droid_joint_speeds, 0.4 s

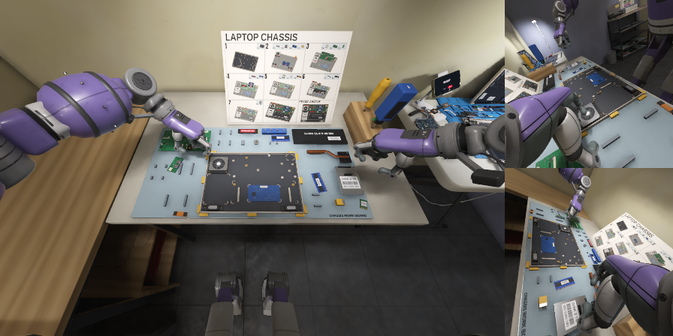R joints 57 97 -50 124 103 -36 -28, 382 -302 136, -2 2 -100, 68 73 0, 21, tips 16 21 107, 17 71 107, 6 43 74, -9 40 66. L joints 93 46 -79 76 116 -78 -71, 470 185 65, -24 2 -97, 12 99 -1, 36, tips 15 -12 112, 15 -81 113, 6 -43 74, -10 -40 66. Torso joints 408. Base. Head 0 60. Camera 161 0 511, 50 0 -87, 0 -100 0

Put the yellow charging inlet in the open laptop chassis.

[-0.02, -0.22, -0.05, -0.19, 0.35, -0.34, -0.93, 0.80, 0.000, 0.001, 0.001, 0.000, 0.001, 0.002, 0.000, 0.003, 0.000, -0.003, 0.000, 0.000, -0.10, 0.75, -0.10, 1.01, -0.71, 1.30, 1.63, 0.62, 0.000, 0.000, 0.000, 0.000, 0.000, 0.000, 0.000, 0.000, 0.000, 0.000, 0.000, 0.000, -0.001, 0.000, 0.000, 0.000, 0.00, 0.00]
